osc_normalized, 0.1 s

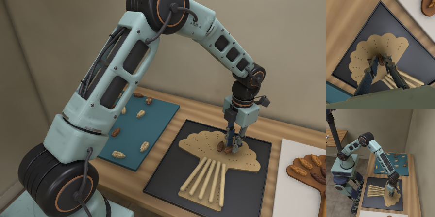R 509 -247 52, 1 0 -100, -56 -83 -1, 21. Base. Camera -148 -301 674, 72 35 -60, 43 -90 -1

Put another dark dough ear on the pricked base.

[0.001, 0.002, -0.026, 0.000, 0.000, 0.000, 0.69, 0.000, 0.000, 0.000]
